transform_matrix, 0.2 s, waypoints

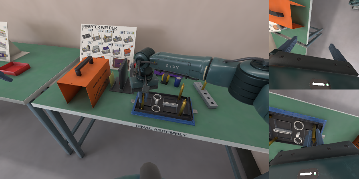R 526 12 885, 0 0 -100, -33 94 0, 13. L 308 407 1067, 43 -1 -90, -89 17 -42, 110. Base. Head 6 41. Camera 113 9 1298, 75 8 -65, 10 -99 0
right matrix: -0.945 -0.328 -0.001 0.526 -0.328 0.945 -0.002 0.012 0.002 -0.002 -1.000 0.885; gripper: 0.013
left matrix: -0.161 -0.889 0.428 0.308 -0.985 0.172 -0.015 0.407 -0.061 -0.424 -0.904 1.067; gripper: 0.110
base: 0.000 0.000 0.000
head: 0.102 0.709

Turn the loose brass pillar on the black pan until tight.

right matrix: -1.000 -0.029 -0.001 0.526 -0.029 1.000 -0.002 0.012 0.002 -0.002 -1.000 0.885; gripper: 0.009
left matrix: -0.161 -0.889 0.428 0.308 -0.985 0.172 -0.015 0.407 -0.061 -0.424 -0.904 1.068
